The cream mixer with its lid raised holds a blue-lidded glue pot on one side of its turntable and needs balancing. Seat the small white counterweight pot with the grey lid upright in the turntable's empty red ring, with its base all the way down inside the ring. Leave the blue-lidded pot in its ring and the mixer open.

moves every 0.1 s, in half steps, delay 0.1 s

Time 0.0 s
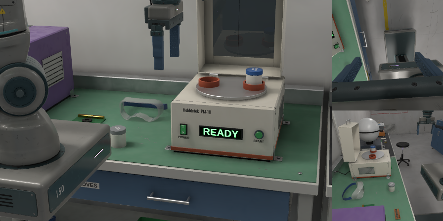C520 R495573533500600500472500404110e414483514

hold
R497502508
R489508523500500500496
R479516546
R469524568
R461530586500500500497
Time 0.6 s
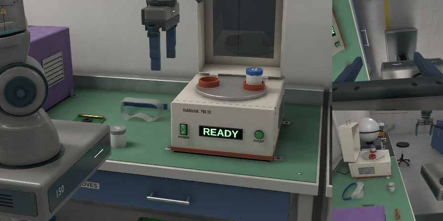C520 R491576541500600500472500404106e414483514

R458534597500500500495
R454538601
R454540601
R455540600
R457542598501500499496
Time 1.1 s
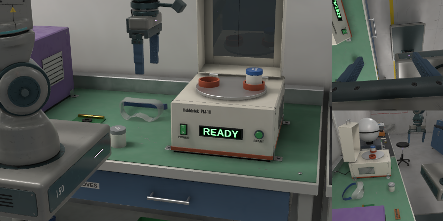C520 R480586566500600499472499404101e419484519

R457546598
R457548598
R458550597
R458552597501500501496
R458558594
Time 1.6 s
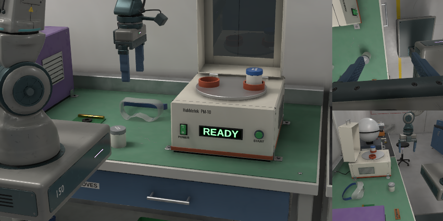C520 R468598591500600500472499404093e432486531

R460562593
R461566586
R463570584501500499495
R465578577
R469586571
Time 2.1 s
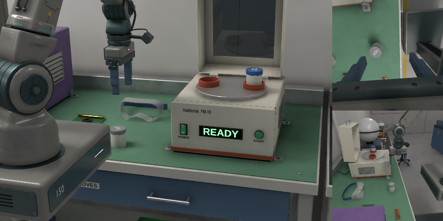C520 R458616614500600500472500404088e444495552

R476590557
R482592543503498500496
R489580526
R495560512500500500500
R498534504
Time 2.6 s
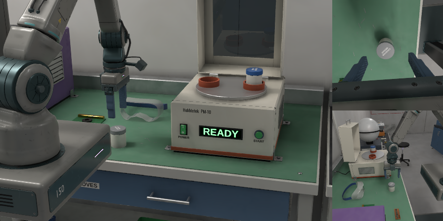C520 R454636623500600500472500404084e448506568

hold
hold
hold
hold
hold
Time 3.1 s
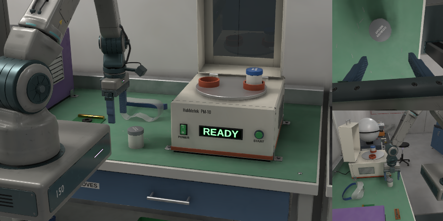C520 R454639623500600500472500404084e448509571

R514498498
R530494497
R548494497
R557494497
R551500497
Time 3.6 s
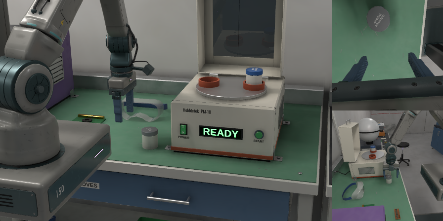C520 R462638623500600500472500404084e453509569

R538506498
R520506498
hold
R500500500
hold
R501500499
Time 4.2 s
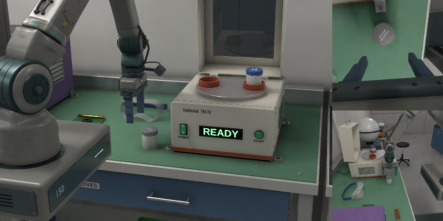C520 R468639623500600500472500404084e455511569

R511498498
R523496496
R539494495
R546496494
R540500494
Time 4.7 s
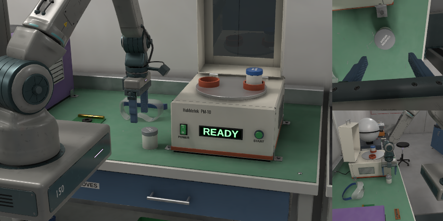C520 R473638622500600500472500404084e459511567

R529506496
R514506498
hold
hold
hold
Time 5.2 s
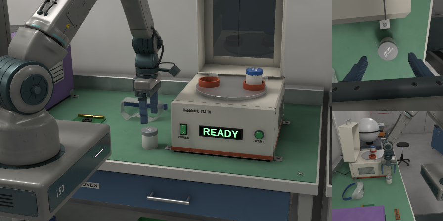C520 R478639621500600500472500404084e461512567

R499512501500500500497
R499526501500500500493
R499544501
R501554501500500500496
R500558500
R500554500501500499497
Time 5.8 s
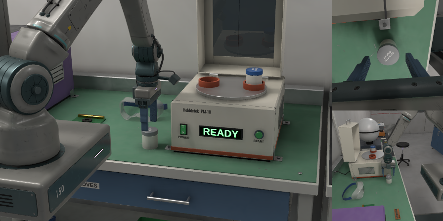C520 R478648622500600500472500404073e463519572

R500542500
R500528500
R500512500500500500500
hold
hold
